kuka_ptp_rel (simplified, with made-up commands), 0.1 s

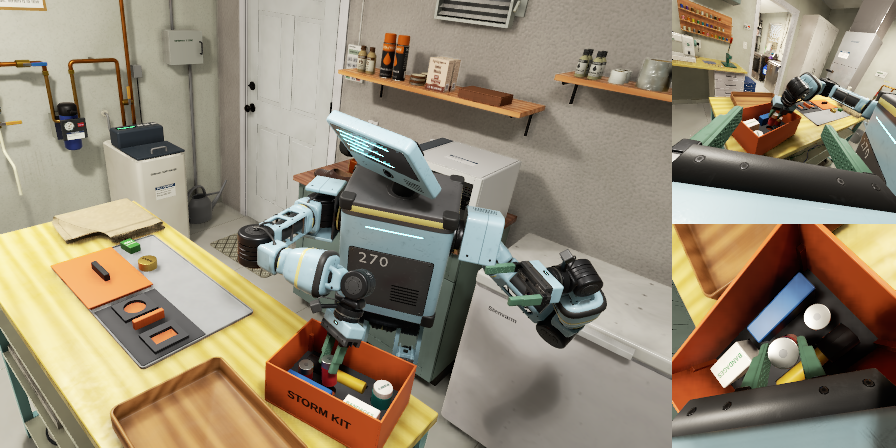R joints 104 19 -89 100 -112 97 125, 503 -70 1082, 39 -16 -91, -69 -70 -17, 36. L joints 26 51 31 128 -59 71 -18, 339 287 1304, 41 -91 -8, -91 -42 4, 110. Torso joints 503. Base. Camera 1329 104 1890, -87 -20 -45, -27 96 9

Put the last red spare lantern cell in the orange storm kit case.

R: PTP_REL {A1 -0.06, A2 -0.03, A3 -0.05, A4 -0.03, A5 -0.07, A6 -0.05, A7 0.02}
R: GRIP(26.5)
